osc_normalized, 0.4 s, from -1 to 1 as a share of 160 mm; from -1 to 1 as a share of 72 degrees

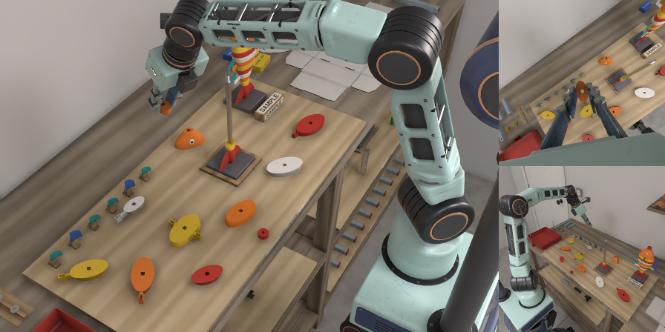R 590 62 330, 43 -18 -88, -38 -92 0, 25. Base. Camera -76 821 1121, 37 -61 -70, -85 -52 0

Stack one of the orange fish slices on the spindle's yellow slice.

[-0.048, -0.246, 0.025, 0.003, -0.001, -0.220, 0.70, 0.000, 0.000, 0.000]
